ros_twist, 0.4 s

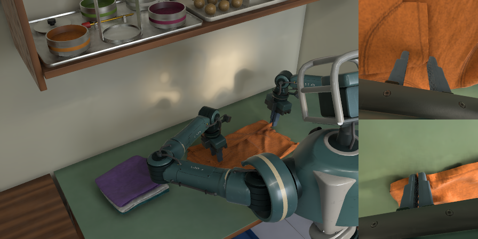R 568 -175 30, -2 14 -99, -99 -14 0, 4. L 471 146 40, 2 -18 -98, -99 -13 0, 32. Base. Camera -565 680 1075, 75 -28 -59, -38 -93 -4

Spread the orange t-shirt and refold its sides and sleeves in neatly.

right_twist: {linear: {x: 0.000, y: 0.000, z: 0.000}, angular: {x: 0.00, y: 0.00, z: 0.00}}
right_gripper: {position: 0.006}
left_twist: {linear: {x: 0.014, y: 0.003, z: -0.030}, angular: {x: 0.00, y: 0.00, z: 0.00}}
left_gripper: {position: 0.032}
cmd_vel: {linear: {x: 0.000, y: 0.000}, angular: {z: 0.000}}
